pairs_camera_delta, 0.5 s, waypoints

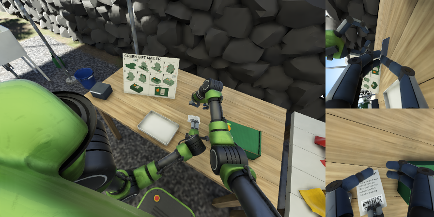R 248 -9 875, 31 46 83, 92 7 -38, 25, tips 0 -21 129, 12 21 131, -12 21 131. L 191 85 819, 22 -59 77, -5 78 62, 0, tips 0 8 145, 12 -4 146, -12 -4 146. Base. Head 32 52. Camera 1599, 0 -61 -79

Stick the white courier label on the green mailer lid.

R: position x=+1 y=-50 z=-64 grip=-1 thumb thumb_x=+0 thumb_y=+0 thumb_z=+0 index index_x=+0 index_y=+0 index_z=+0 middle middle_x=+0 middle_y=+0 middle_z=+0 | L: position x=+0 y=-50 z=-64 thumb thumb_x=+0 thumb_y=-14 thumb_z=-7 index index_x=+0 index_y=+12 index_z=-5 middle middle_x=+0 middle_y=+12 middle_z=-5 | base forward=+0 left=+0 turn_left=+0.0 | head pan=-0.1 tilt=+0.0
